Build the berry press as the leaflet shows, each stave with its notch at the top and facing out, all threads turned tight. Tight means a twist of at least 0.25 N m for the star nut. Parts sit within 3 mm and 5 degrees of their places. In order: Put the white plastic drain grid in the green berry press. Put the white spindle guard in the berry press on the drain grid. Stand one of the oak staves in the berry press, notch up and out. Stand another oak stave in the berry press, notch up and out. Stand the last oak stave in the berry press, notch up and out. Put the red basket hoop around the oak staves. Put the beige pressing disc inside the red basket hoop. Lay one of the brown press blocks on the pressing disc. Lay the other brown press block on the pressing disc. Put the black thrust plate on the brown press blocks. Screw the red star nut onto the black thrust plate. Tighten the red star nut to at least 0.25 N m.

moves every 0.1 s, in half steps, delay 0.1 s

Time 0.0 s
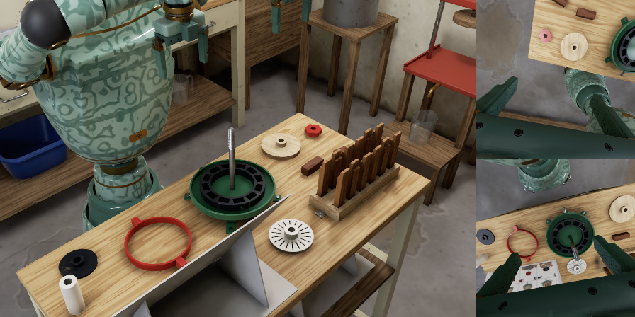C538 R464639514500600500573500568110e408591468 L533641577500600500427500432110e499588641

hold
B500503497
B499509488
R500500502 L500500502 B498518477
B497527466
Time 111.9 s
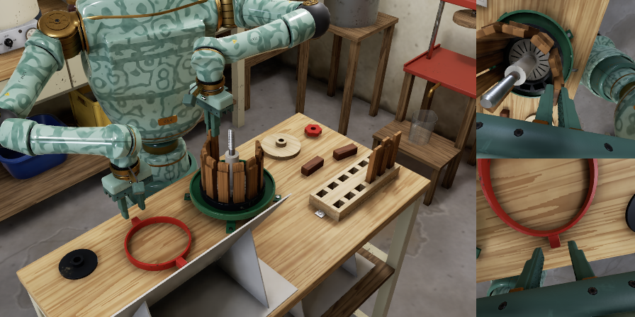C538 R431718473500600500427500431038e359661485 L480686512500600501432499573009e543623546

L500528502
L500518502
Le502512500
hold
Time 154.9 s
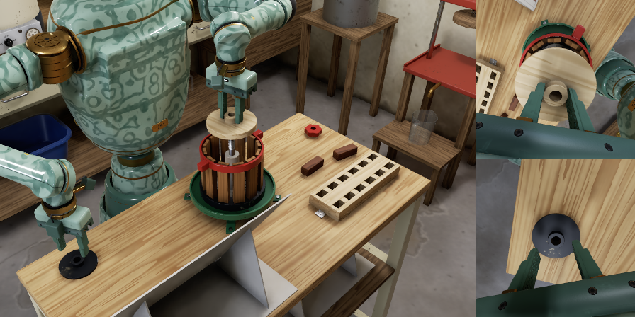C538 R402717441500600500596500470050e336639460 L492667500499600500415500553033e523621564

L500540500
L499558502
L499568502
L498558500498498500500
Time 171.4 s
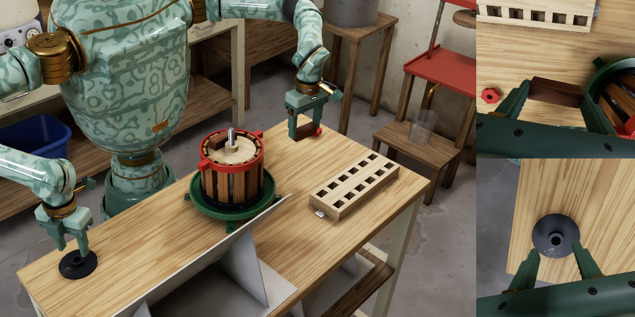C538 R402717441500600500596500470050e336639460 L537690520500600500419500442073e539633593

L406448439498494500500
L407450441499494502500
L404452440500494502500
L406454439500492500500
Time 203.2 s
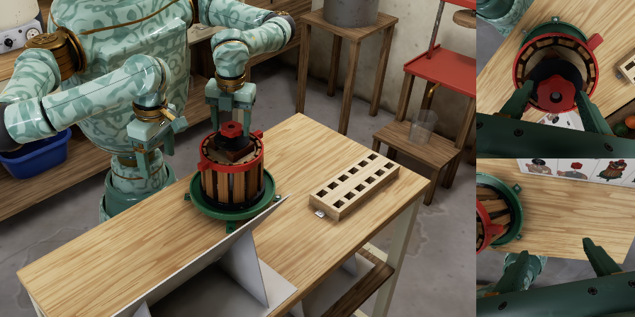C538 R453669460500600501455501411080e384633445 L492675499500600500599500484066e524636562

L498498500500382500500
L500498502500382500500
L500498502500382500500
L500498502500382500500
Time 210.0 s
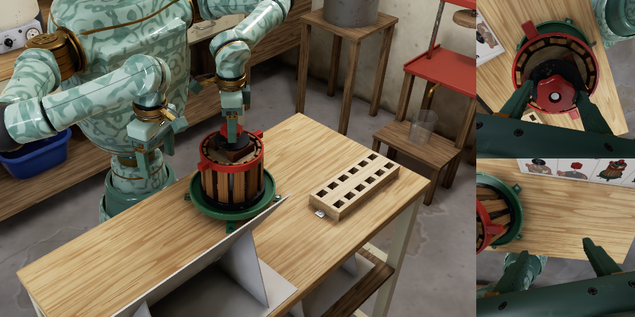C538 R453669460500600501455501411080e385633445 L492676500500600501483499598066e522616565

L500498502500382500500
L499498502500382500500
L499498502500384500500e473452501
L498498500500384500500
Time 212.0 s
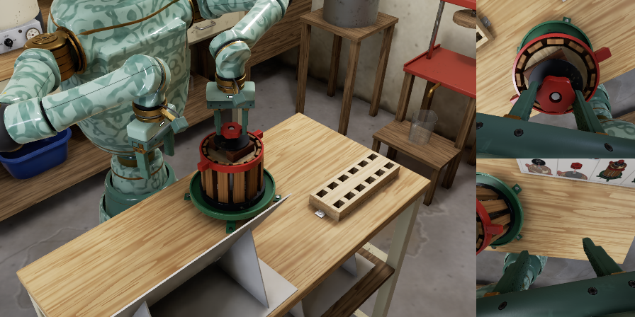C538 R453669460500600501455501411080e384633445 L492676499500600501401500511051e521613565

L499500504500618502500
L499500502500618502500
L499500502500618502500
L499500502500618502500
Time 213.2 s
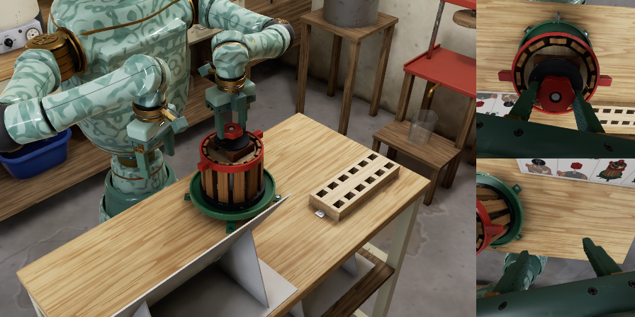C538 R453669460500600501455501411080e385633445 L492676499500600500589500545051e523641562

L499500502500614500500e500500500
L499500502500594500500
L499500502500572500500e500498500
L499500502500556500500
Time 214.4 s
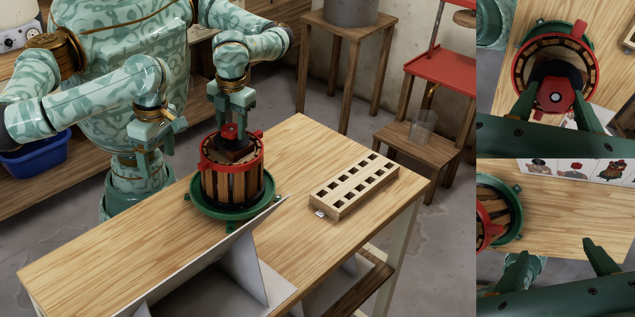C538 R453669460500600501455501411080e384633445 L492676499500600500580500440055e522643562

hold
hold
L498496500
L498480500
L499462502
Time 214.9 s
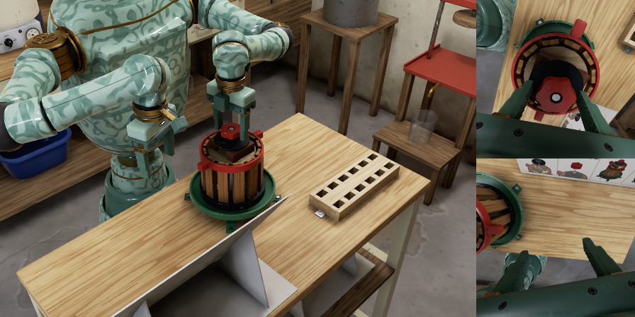C538 R453669460500600501455501411080e384633445 L492676500499600500579500439067e522643562

L498456509
L497460519
L489460548
L482458577
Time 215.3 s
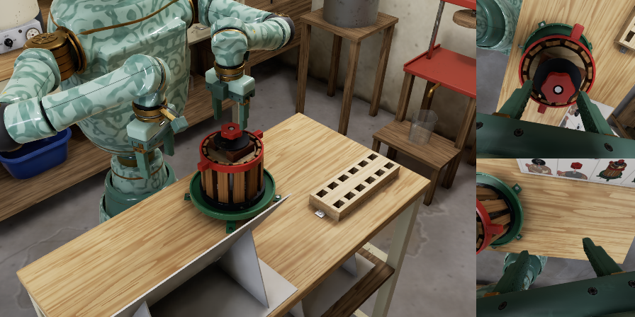C538 R453669460500600501455501411080e384633445 L491669501500600500579500439067e523636562

L477458597
L475462599502500501513
L479470582
L485480555
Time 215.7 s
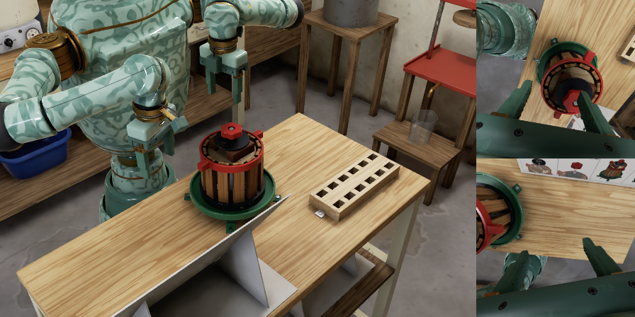C538 R453669460500600501455501411080e384633445 L487660519500600499579500439080e530627573

L492490527
hold
L499500502
hold
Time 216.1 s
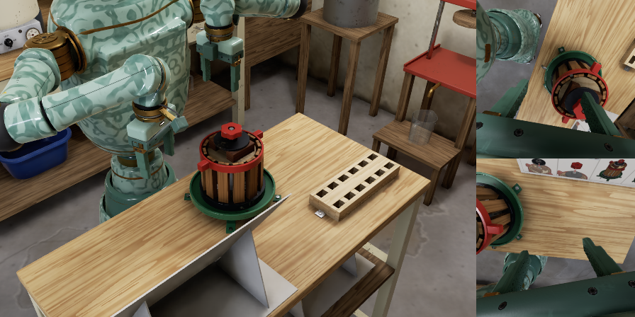C538 R453669460500600501455501411080e384633445 L485658526499600500579501439080e532623577

hold
hold
hold
hold
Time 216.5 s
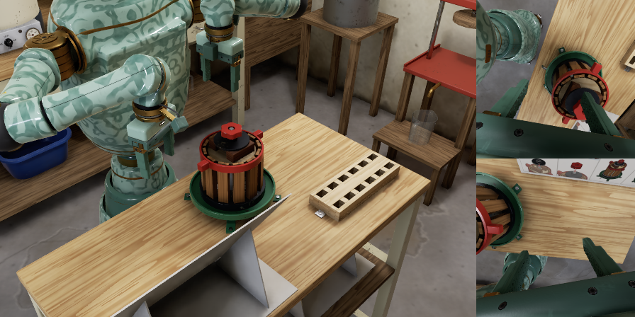C538 R453669460500600501455501411080e384633445 L485658526499600500579501439080e532623577

hold
hold
hold
hold
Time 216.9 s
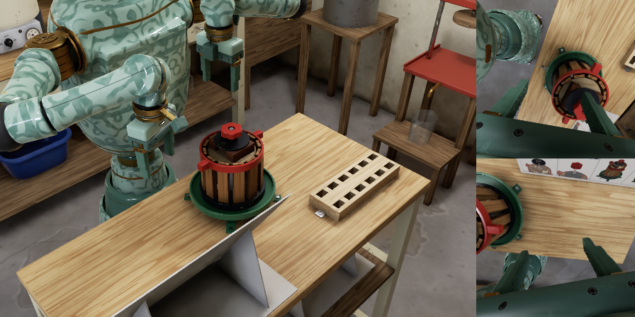C538 R453669460500600501455501411080e384633445 L485658526499600501579501439080e532623577

done
